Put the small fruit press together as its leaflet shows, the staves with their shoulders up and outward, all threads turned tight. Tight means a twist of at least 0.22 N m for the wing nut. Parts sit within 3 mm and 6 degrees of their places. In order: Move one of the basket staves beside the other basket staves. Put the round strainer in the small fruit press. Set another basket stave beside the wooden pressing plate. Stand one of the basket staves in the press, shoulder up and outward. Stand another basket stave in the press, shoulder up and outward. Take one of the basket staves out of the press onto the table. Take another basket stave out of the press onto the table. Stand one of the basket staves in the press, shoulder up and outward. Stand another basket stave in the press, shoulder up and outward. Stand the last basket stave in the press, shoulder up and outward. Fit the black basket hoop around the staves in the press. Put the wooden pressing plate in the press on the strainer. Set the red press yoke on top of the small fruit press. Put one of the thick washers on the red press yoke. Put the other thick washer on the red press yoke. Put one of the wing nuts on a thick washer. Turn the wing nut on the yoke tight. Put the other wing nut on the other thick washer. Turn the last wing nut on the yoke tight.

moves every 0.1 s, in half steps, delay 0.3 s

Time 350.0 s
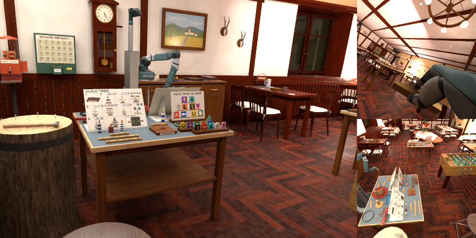C515 R531608931574567494559431459003t517533624i516556626m507545563e494507934

R499500498500500500500 B500500424
B500500426
B500500430
B500500437
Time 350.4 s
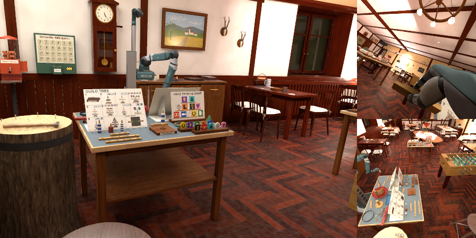C515 R523608903571567478549431447003t517533624i516556626m507545563e487507914

B500500445
B499500455
R501500502 B499500468
B500500481
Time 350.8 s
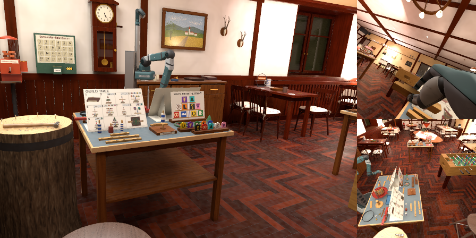C515 R510608880565567464537431439003t517533624i516556626m507545563e477507898

hold
R503500501
hold
hold
